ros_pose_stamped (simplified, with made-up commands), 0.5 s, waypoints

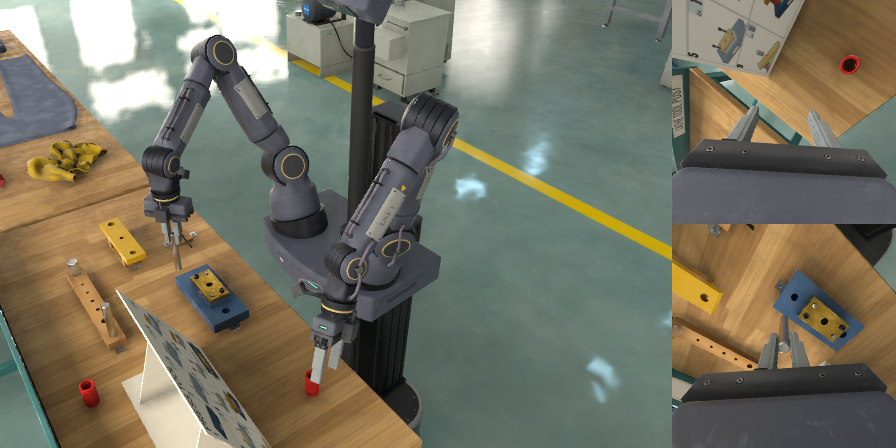R 411 -219 179, 1 -1 -100, -59 81 -1, 16. L 398 363 181, 38 18 -91, -84 -33 -42, 70. Base. Camera 911 948 1087, -55 -60 -58, -75 66 2
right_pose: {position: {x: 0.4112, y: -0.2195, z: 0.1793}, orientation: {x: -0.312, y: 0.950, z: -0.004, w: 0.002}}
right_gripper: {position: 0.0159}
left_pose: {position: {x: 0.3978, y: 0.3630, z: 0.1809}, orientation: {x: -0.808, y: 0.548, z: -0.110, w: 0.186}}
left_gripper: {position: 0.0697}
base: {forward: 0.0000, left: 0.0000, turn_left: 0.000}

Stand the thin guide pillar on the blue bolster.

right_pose: {position: {x: 0.3681, y: -0.2180, z: 0.1507}, orientation: {x: -0.257, y: 0.967, z: 0.000, w: -0.002}}
right_gripper: {position: 0.0005}
left_pose: {position: {x: 0.3979, y: 0.3624, z: 0.1811}, orientation: {x: -0.810, y: 0.545, z: -0.109, w: 0.186}}
